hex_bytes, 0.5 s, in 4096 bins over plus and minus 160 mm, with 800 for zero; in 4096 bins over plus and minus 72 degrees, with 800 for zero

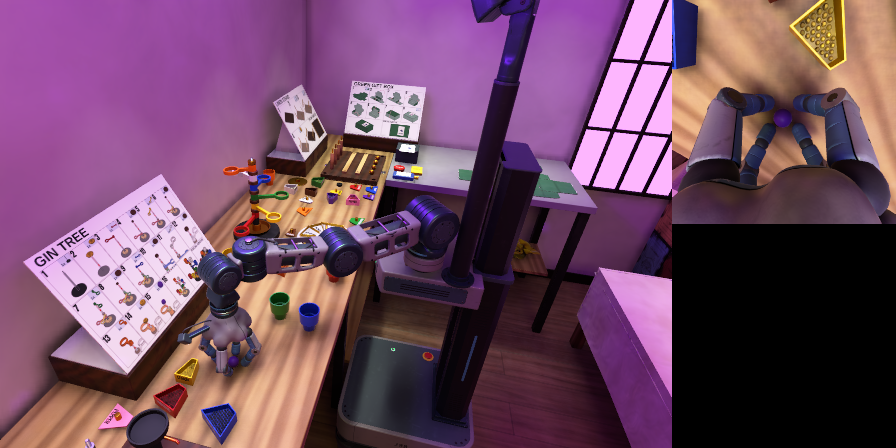R -218 781 654, 1 100 0, 6 0 100, 41, tips 0 -30 158, 30 0 158, 0 30 157, -30 0 158. Base. Camera 802, 2 51 86, 100 -4 0

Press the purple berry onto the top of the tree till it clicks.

7FC80880D800800800BCE800800800800800800800800800800800800800800800
